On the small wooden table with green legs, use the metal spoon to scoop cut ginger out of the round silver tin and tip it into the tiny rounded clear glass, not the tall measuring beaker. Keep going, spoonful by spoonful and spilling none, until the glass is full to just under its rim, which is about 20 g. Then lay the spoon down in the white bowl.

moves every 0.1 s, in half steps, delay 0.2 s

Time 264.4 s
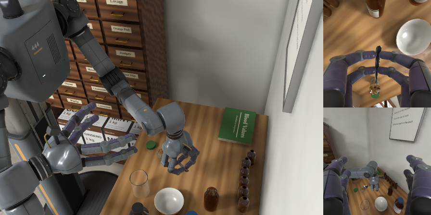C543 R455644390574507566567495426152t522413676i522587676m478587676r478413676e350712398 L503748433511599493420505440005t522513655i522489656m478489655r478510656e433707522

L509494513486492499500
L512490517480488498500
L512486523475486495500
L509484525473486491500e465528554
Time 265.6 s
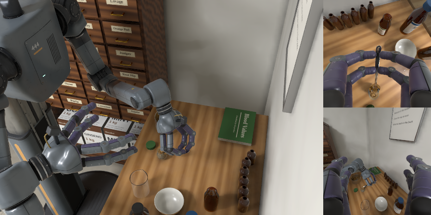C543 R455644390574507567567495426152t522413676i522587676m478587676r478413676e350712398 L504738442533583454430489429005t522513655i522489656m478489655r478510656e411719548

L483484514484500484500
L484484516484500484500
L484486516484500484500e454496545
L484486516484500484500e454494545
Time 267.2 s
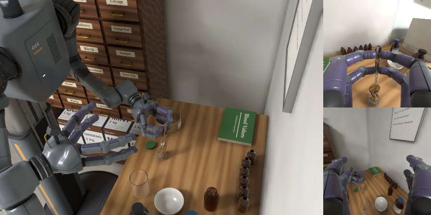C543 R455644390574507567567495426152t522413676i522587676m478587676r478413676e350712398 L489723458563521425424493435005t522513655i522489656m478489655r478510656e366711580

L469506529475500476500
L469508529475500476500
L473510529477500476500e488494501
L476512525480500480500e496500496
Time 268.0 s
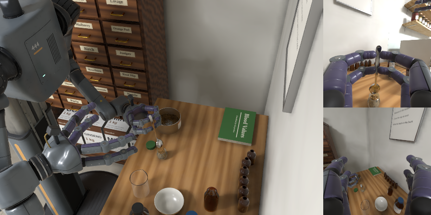C543 R455644390574507567567495426152t522413676i522587676m478587676r478413676e350712398 L476724470562474426423498436005t522513655i522489656m478489655r478510656e357706584

hold
hold
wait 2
L504498496502500502500
L509494491507500505500
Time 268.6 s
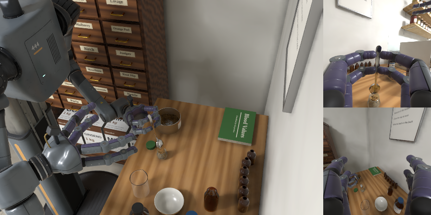C543 R455644390574507566567495426152t522413676i522587676m478587676r478413676e350712398 L475724471562471427423498436005t522513655i522489656m478489655r478510656e357706583

L516490484513500513500
L524486475518500520500
L529484471523500524500
L533486468527500527500
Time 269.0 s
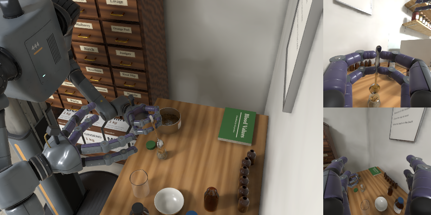C543 R455644390574507566567495426152t522413676i522587676m478587676r478413676e350712398 L478723468563478425423497436005t522513655i522489656m478489655r478510656e357706583

L535490466527500527500
L537492466527500527500i500503499m500504499r500495498
L535496468527500527500
L533500468527500529500
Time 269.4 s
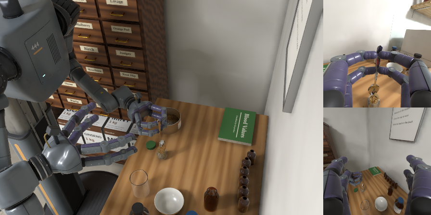C543 R455644390574507566567495426152t522413676i522587676m478587676r478413676e350712398 L485722461565504424424494435001t522511655i522491654m478489655r478511656e361709581

L533504468527500529500
L533508468529500529500e591528466
L531512471529500527500
L531514473527500527500
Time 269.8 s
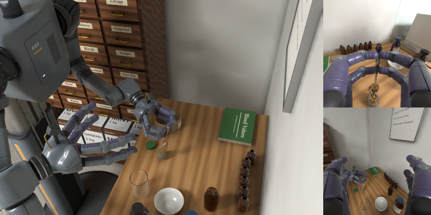C543 R455644390574507566567495426152t522413676i522587676m478587676r478413676e350712398 L492723454561532428426492434000t522511655i522493654m478489656r478511656e375715575

L527514473527502529500
L526514475527502529500
L524516477527500529500
L520518480527500527500
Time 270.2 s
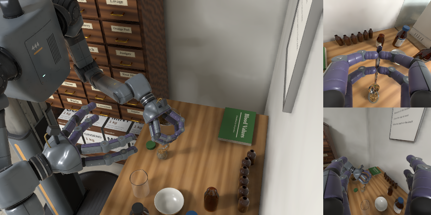C543 R455644390574507566567495426152t522413676i522587676m478587676r478413676e350712398 L499727448551558437427490432000t522511655i522493654m478489656r478511656e394720564

L520520480529500527500
L522524480529500529500
L520526480527500529500
L521526486525500528500
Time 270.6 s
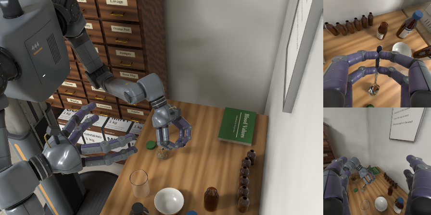C543 R455644390574507566567495426152t522413676i522587676m478587676r478413676e350712398 L503732444537579451430489430000t522511655i522493654m478489656r478511656e411719550

L521518504525494526500
L521510528523488524500e547476465
L524498562516480520500e529486493
L528490592510472515500e510498515
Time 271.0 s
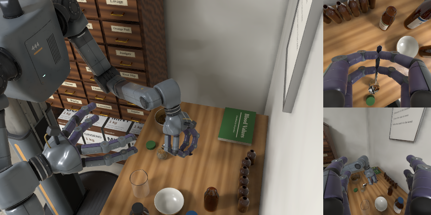C543 R456644390574507566567495426152t522413676i522587676m478587676r478413676e350712398 L507738442519593469433489426000t522511655i522493654m478489656r478511656e424714536

L527486606503468506500e491508533
L527486610500466498500e478514542
L525484606497466494500e472516545
L525484602495466490500e467516548
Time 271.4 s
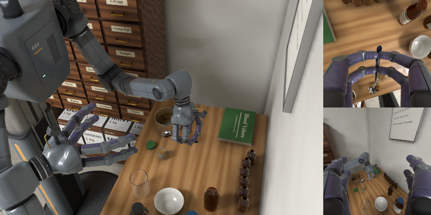C543 R456644390574507566567495426152t522413676i522587676m478587676r478413676e350712398 L513737460514597479450488414000t522511655i522493654m478489656r478511656e427713538

L520486592494468484500
R500500500 L513486587494470479500
L506484580495472474500
L500486574497474472500
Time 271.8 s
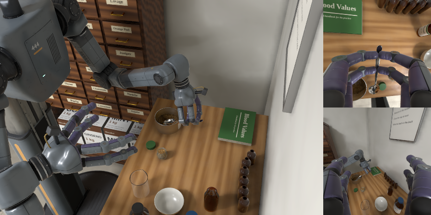C543 R455644390574507567567495426152t522413676i522587676m478587676r478413676e350712398 L518733482526594480472487405000t522511655i522493654m478489656r478511656e419717548

L497488569497474472500e431508549
L494490563499474472500e431504547
L492492557499476470500
L489494551501478470500
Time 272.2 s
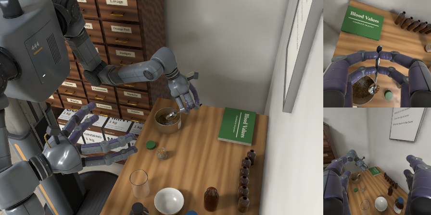C543 R455644390574507567567495426152t522413676i522587676m478587676r478413676e350712398 L520730497546587483488487402000t522511655i522493654m478489656r478511656e404719559

L488496537501482474500
L488498523502488480500
L493500513503492488500
L497502506501496494500
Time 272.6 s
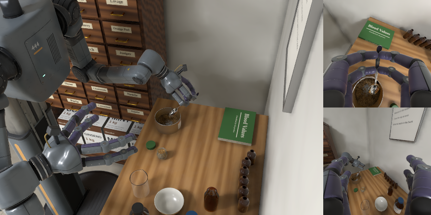C543 R455644390574507567567495426152t522413676i522587676m478587676r478413676e350712398 L518728511567574493503487401000t522511655i522493654m478489656r478510656e389719566

L500502502
hold
hold
hold
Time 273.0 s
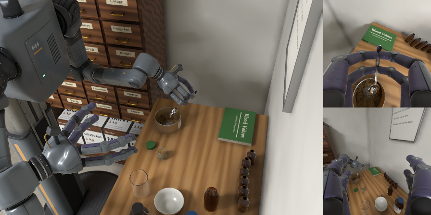C543 R455644390574507566567495426152t522413676i522587676m478587676r478413676e350712398 L517728512572569496506488401000t522511655i522493654m478489656r478510656e384719568

hold
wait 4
L500500502
L501502508498496502500
L504504518494492505500
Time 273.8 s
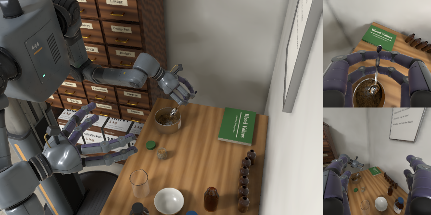C543 R455644390574507566567495426152t522413676i522587676m478587676r478413676e350712398 L517728513572569496506488401000t522511655i522493654m478489656r478510656e384719568

L505506532491490507500e498500498
L504510540489486507500e494500501
L500514536490488501500
L494520523495492494500
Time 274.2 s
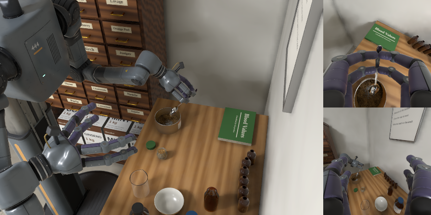C543 R455644390574507566567495426152t522413676i522587676m478587676r478413676e350712398 L518729518569572497513483402000t522511655i522493654m478489656r478510656e384719567

L489524509501496486500
L484528498504498481500
L483530494504500483500
L487530495503500490500t500500499m500505497r500495496e469490507
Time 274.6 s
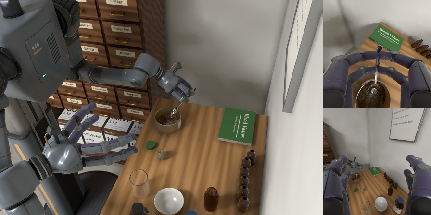C543 R455644390574507567567495426152t522413676i522587676m478587676r478413676e350712398 L517734522574567499517479404000t522511655i522493654m478489656r478510656e377718568

L490530497503500494500i500501499e479494506
L490526497e482496502
L486518497498500502500i500499500m500504498r500496497e488496499
L483510496497500508500t500500501i500500501
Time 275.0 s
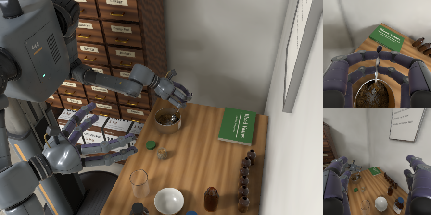C543 R455644390574507566567495426152t522413676i522587676m478587676r478413676e350712398 L514740521578562500516481403000t522511654i522493653m478489656r478510656e370716569

L481510496497500512500
L483510494495500515500
L483510496495500515500
L483512496495500515500
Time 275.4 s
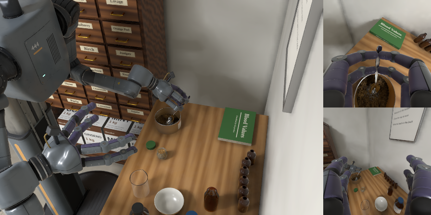C543 R455644390574507566567495426152t522413676i522587676m478587676r478413676e350712398 L511743520574567499517480404000t522511654i522493654m478489656r478510656e368715569

L483514496496500517500
L485512495496500517500
L490512497496500517500e516506496
L494510497495500515500e518506498
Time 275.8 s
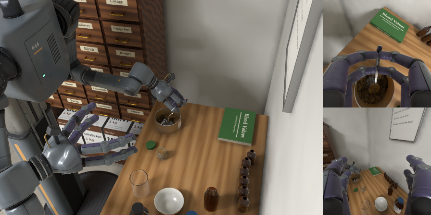C543 R455644390574507566567495426152t522413676i522587676m478587676r478413676e350712398 L507746519566575496519478404000t522511654i522493654m478489656r478511656e368716568

L494494499499500506500e508502497
L492474499502498498500e496498498
L488464497505498487500e483494506
L485462495506500481500
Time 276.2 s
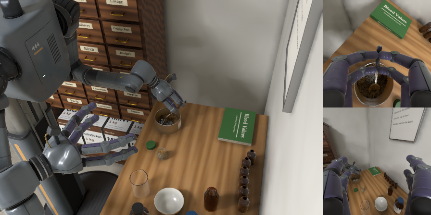C543 R456644390574507566567495426152t522413676i522587676m478587676r478413676e350712398 L505746518561579495521478405000t522511654i522493654m478489656r478510656e370717567

L485464495506500479500
L490468497506500481500
L496476498
L502484502502500496500
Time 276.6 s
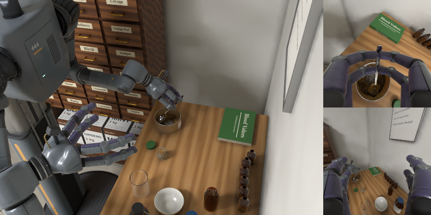C543 R455644390574507567567495426152t522413676i522587676m478587676r478413676e350712398 L502738518571570499519480404000t522511654i522493654m478489656r478510656e365715569

L508486501500500500500
L508486503
L511490505497500508500
L517494506495500515500e537512492
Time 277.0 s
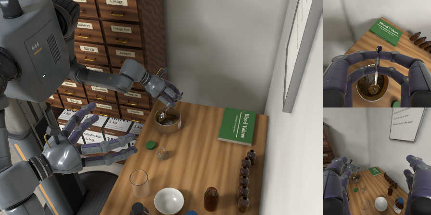C543 R455644390574507566567495426152t522413676i522587676m478587676r478413676e350712398 L503734518573568500518480404000t522511654i522493654m478489656r478510656e364714568

L523500506494500521500e553516484
L527508507493500527500e564520475
L531510509491500531500e573520468
L531512509489500533500e579516466
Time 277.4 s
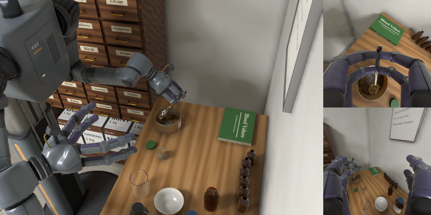C543 R455644390574507566567495426152t522413676i522587676m478587676r478413676e350712398 L507734519564577497521479404000t522511654i522493654m478489656r478511656e372717566

L527514507489500533500e579512468
L523514508491500533500
L519512506493500527500
L515510505492500521500
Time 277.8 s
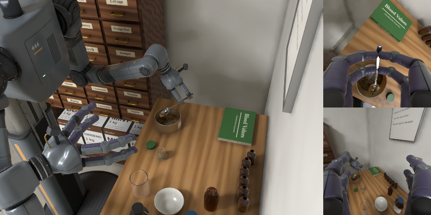C543 R455644390574507566567495426152t522413676i522587676m478587676r478413676e350712398 L512738520544589491526477406000t522511654i522493654m478489656r478510656e388720559

L508508503495500515500
L504504502499500510500
hold
hold
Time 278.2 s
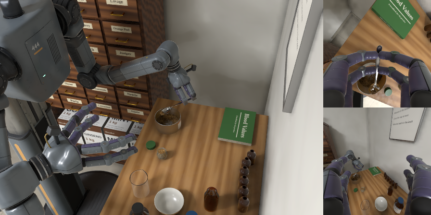C543 R456644390574507566567495426152t522413676i522587676m478587676r478413676e350712398 L515740521531594486529477407000t522511654i522493654m478489656r478510656e398721555

hold
hold
hold
L505504493498504502500
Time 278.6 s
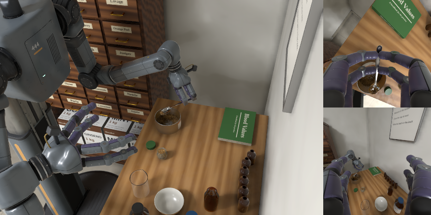C543 R455644390574507566567495426152t522413676i522587676m478587676r478413676e350712398 L515740521530595487529478407000t522511654i522493654m478489656r478510656e400721554

L512506481498508504500
L520510464499512508500
L527516449497516510500
L531520430497524514500
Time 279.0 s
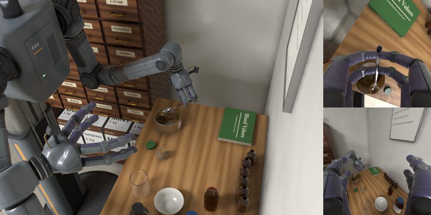C543 R455644390574507566567495426152t522413676i522587676m478587676r478413676e350712398 L516741518527595485526478406000t522511654i522493654m478489656r478510656e402720554

L532520416499528514500e572482474
L527518407499532512500
L520518403499532512500
L512516400501532510500
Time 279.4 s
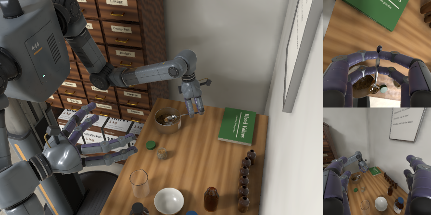C543 R456644390574507566567495426152t522413676i522587676m478587676r478413676e350712398 L522746502513597481510479403000t522511654i522493654m478489656r478511656e415718548

L503512397501534506500i500500499r500495497
L495510398500534502500i500501499m500505497
L489506399500534500500
L480504400500534500500e525482465
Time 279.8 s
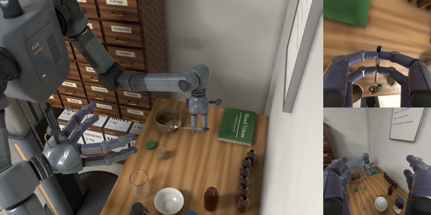C543 R456644390574507566567495426152t522413676i522587676m478587676r478413676e350712398 L524749479501598480486480403000t522511654i522493654m478489656r478510656e428712539

L472502402498534500500e519482468
L466500409498532496500e509488469
L465496415497530494500
L467496429495524494500
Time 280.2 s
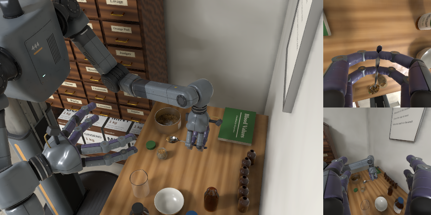C543 R455644390574507566567495426152t522413676i522587676m478587676r478413676e350712398 L519750457496598481462481410000t522511654i522493653m478489656r478510656e434708530

L472494447495518494500
L480496466498512496500
L488498481498508498500
L495498492
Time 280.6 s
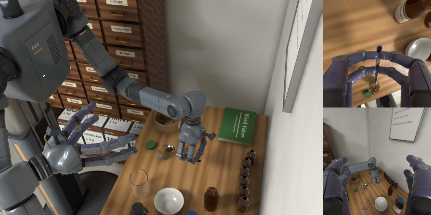C543 R455644390574507566567495426152t522413676i522587676m478587676r478413676e350712398 L513750443497598479446481418000t522511654i522493653m478489656r478510656e434707525

hold
hold
hold
hold
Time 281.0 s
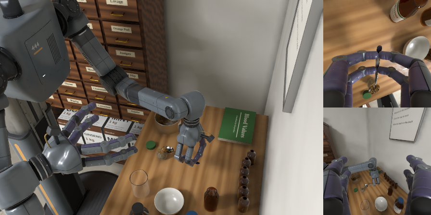C543 R455644390574507566567495426152t522413676i522587676m478587676r478413676e350712398 L512749441497598479444481420000t522511654i522493653m478489656r478510656e433707524

L500496502498500498500
L498494504493498495500
L497488508489496487500
L495482513484496482500
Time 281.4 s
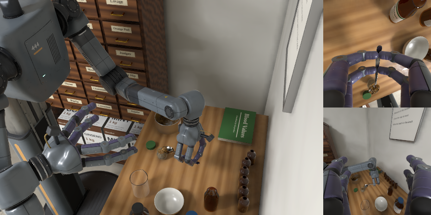C543 R455644390574507566567495426152t522413676i522587676m478587676r478413676e350712398 L512749441498598478444480420000t522511654i522493653m478489656r478510656e433707524

L492476517480496478500
L488474519477496474500
L484472520475496470500
L482470518477498470500e434528563
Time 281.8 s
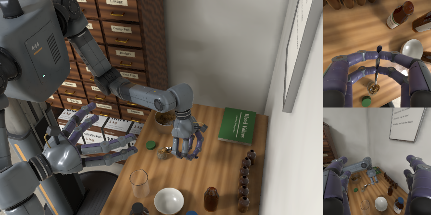C543 R455644390574507567567495426152t522413676i522587676m478587676r478413676e350712398 L511745443511594467443478421000t522511654i522493653m478489656r478510656e425713532

L480470516479498472500e440520559
L479474514481500476500
L479478514484500478500
L479478512486500477500
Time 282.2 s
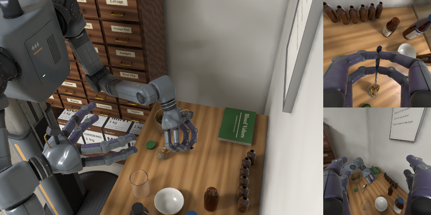C543 R455644390574507567567495426152t522413676i522587676m478587676r478413676e350712398 L508738447531582452440478423000t522511654i522493653m478489655r478510656e410719545

L479480512486500479500
L481482512486500481500
L483486514486500481500
L481486514488500481500
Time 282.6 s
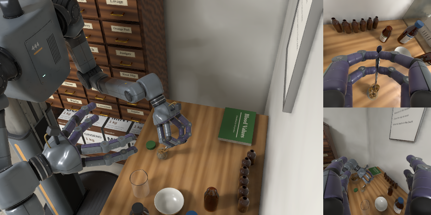C543 R455644390574507567567495426152t522413676i522587676m478587676r478413676e350712398 L503732450545568442436479426000t522511654i522493653m478489655r478510656e398721554

L481488514488500481500
L479488514486500481500
L477488514486500479500e448488540
L478486516486500477500
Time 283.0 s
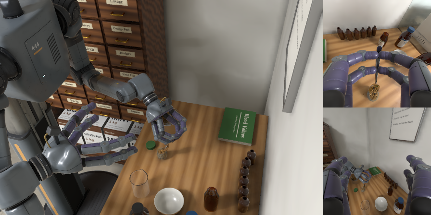C543 R455644390574507567567495426152t522413676i522587676m478587676r478413676e350712398 L500729452554555436433482428000t522511654i522493653m478489655r478510656e387720562

L476490517484500480500
L476490517484500480500
L476492517486500477500
L474494517486500477500
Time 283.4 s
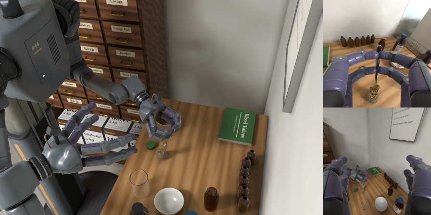C543 R455644390574507567567495426152t522413676i522587676m478587676r478413676e350712398 L495725456561539431430484430000t522511654i522493653m478490655r478510656e376717570

L474496517484500480500
L474498519484500478500
L472500521483500476500
L468500521481498474500
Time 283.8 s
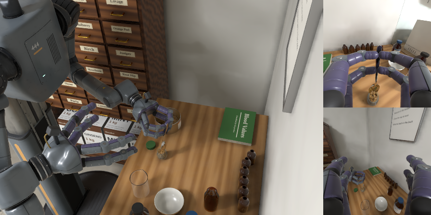C543 R455644390574507567567495426152t522413676i522587676m478587676r478413676e350712398 L489723459566520427428488432000t522511654i522493653m478490655r478510656e364713575

L466502524481498474500
L466506524481500474500
L466508524481500472500i500499500m500503498
L468510523481500474500
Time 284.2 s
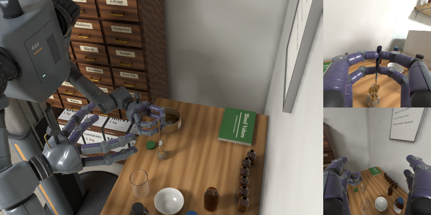C543 R455644390574507567567495426152t522413676i522587676m478587676r478413676e350712398 L482722464568497427427493432000t522511654i522493653m478490655r478510656e355708578

L472510519484500478500e496498500
L477510514486500481500r500496498e500502496
L487506507493500489500e502502496
Li500501500
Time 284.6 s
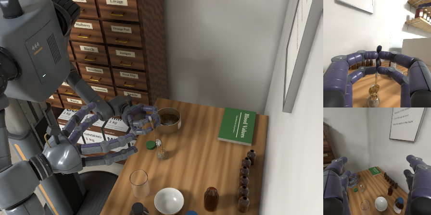C543 R455644390574507567567495426152t522413676i522587676m478587676r478413676e350712398 L476724469566478428426498433000t522511654i522492653m478490655r478510656e353705580

hold
hold
hold
hold
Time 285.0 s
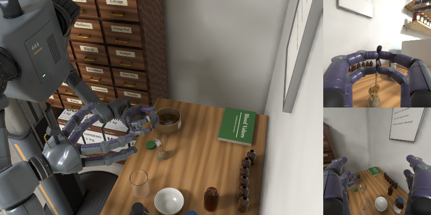C543 R455644390574507566567495426152t522413676i522587676m478587676r478413676e350712398 L474724470565473429426499433000t522511654i522493653m478490655r478510656e353706580

hold
hold
L498500502498500498500
L496500502495500494500
